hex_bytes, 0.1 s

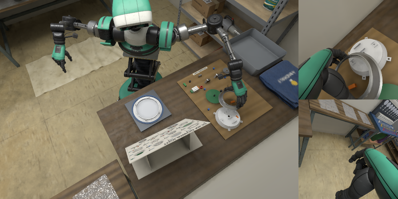R -540 857 751, 0 100 0, -17 0 -99, 55, tips 15 -1 125, 15 94 125, 6 43 74, -10 40 66, -22 39 60. L 479 968 556, 0 100 0, -42 0 91, 96, tips 15 20 119, 21 -110 122, 4 -110 123, -12 -105 121, -28 -102 103. Base. Camera 1870, -3 87 50, 100 3 0

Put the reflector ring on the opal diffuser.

8008008008008008006EB80080080080080080080080080080080080080080080092A85D7F58018018C2000800800800800800800800800800800800800800800800800800800
